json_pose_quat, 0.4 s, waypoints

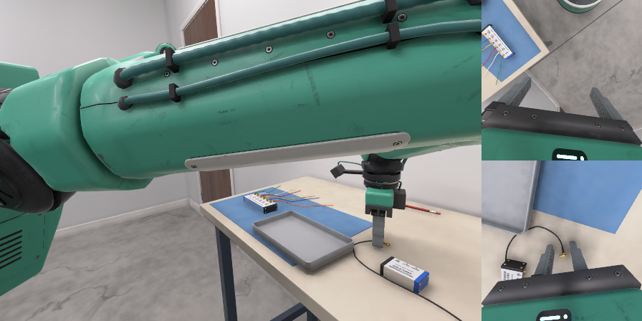R 430 -664 14, 0 1 -100, 95 -31 0, 30. L 637 -71 312, 0 0 -100, 0 100 0, 110. Camera -103 -509 300, 95 27 -18, 26 -96 -8
{"right": {"position": [0.430, -0.664, 0.014], "rotation": [0.003, -0.810, -0.587, -0.001], "gripper": 0.030}, "left": {"position": [0.637, -0.071, 0.312], "rotation": [0.001, 0.000, -1.000, -0.001], "gripper": 0.110}}

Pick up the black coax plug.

{"right": {"position": [0.429, -0.664, 0.010], "rotation": [0.003, -0.811, -0.585, -0.001]}}
